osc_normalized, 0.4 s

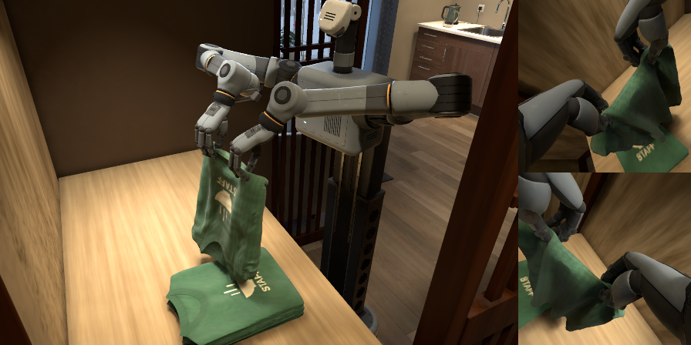R 525 -38 416, 0 0 -100, 98 19 1, 2, tips 15 41 122, 25 59 124, 6 60 125, -13 53 121. L 526 111 418, 1 0 -100, -92 38 -1, 2, tips 20 -42 122, 25 -61 125, 6 -59 125, -13 -53 121. Base. Camera 1056 838 935, -54 -68 -50, -78 62 -1

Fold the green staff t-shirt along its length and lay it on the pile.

[-0.001, 0.001, -0.004, 0.000, 0.000, 0.000, 1.00, 0.000, 0.000, 0.000, 0.000, 0.000, 0.000, 0.000, 0.000, 0.000, 0.000, 0.000, 0.000, -0.002, -0.003, -0.005, 0.000, 0.000, 0.000, 1.00, 0.000, 0.000, 0.000, 0.000, 0.000, 0.000, 0.000, 0.000, 0.000, 0.000, 0.000, 0.000, 0.000, 0.000, 0.000]
